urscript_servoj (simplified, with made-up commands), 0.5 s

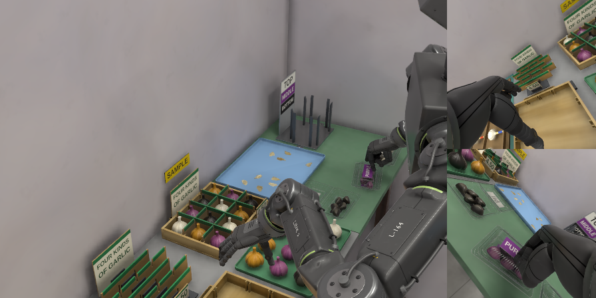R joints -55 8 47 114 75 -45 -50, 156 -459 49, 9 -1 -100, 99 -8 9, 0, tips 17 37 67, 15 39 104, 5 36 63, -8 34 56, -19 33 50. L joints 56 60 -78 133 30 -78 76, 436 182 198, 0 0 -100, -100 0 0, 81, tips 13 10 103, 18 -89 104, 3 -90 105, -11 -90 102, -24 -88 86. Torso joints 830. Base. Camera 264 1099 1033, 20 -83 -52, -98 -22 -3
right: servoj([-0.9606, 0.1459, 0.8236, 1.9884, 1.3048, -0.7810, -0.8813])
right: rq_move(255)
right: set_thumb([0.017, 0.037, 0.067])
right: set_index([0.015, 0.039, 0.104])
right: set_middle([0.005, 0.036, 0.063])
right: set_ring([-0.008, 0.034, 0.056])
right: set_little([-0.019, 0.033, 0.050])
left: servoj([0.9754, 1.0438, -1.3571, 2.3190, 0.5262, -1.3575, 1.3263])
left: rq_move(0)
left: set_thumb([0.013, 0.010, 0.103])
left: set_index([0.018, -0.089, 0.104])
left: set_middle([0.003, -0.090, 0.105])
left: set_ring([-0.011, -0.090, 0.102])
left: set_little([-0.024, -0.088, 0.086])
set_torso([0.830])
set_base([0.000, 0.000, 0.0000])

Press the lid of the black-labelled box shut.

right: servoj([-1.0003, 0.1498, 0.8608, 2.0647, 1.2953, -0.8120, -0.8119])
right: set_index([0.014, 0.044, 0.106])
right: set_middle([0.005, 0.037, 0.063])
left: servoj([0.9768, 1.0433, -1.3564, 2.3196, 0.5277, -1.3593, 1.3260])
